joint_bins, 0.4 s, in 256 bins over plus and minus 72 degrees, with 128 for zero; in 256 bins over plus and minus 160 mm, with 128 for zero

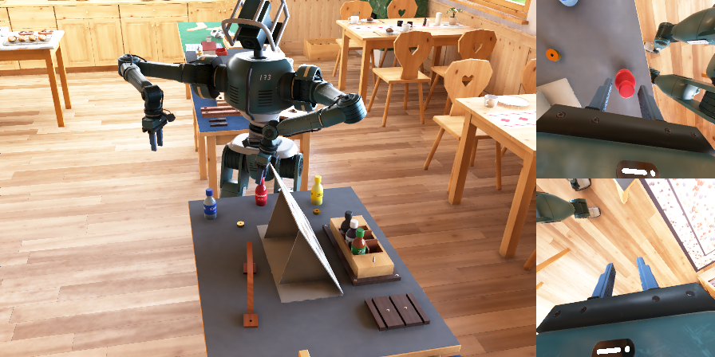R joints 117 74 -118 127 -85 84 -40, 348 -302 1061, 0 0 -100, 100 1 0, 38. L joints 99 43 -120 134 -103 56 3, 297 106 967, 0 -21 -98, -100 -1 0, 46. Torso joints 483. Base. Camera 1947 680 1904, -84 -28 -47, -32 95 1

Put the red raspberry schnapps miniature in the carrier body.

128 128 128 128 128 128 128 89 126 128 127 127 126 127 128 0 128 128 128 128
